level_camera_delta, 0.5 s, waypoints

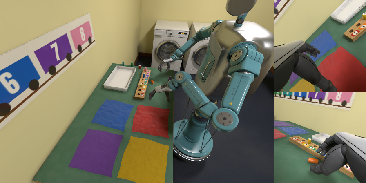R 253 703 1095, -25 80 -55, -95 -32 -3, 38, tips 15 20 125, 21 73 125, 5 73 125. L 151 625 639, 0 100 0, 98 0 -20, 96, tips 15 12 123, 21 -106 124, 4 -106 125. Base. Camera 818, 0 66 75, 100 -1 0

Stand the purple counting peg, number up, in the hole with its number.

R556510486551527464501t500500500i500501500m500500500 B500500500
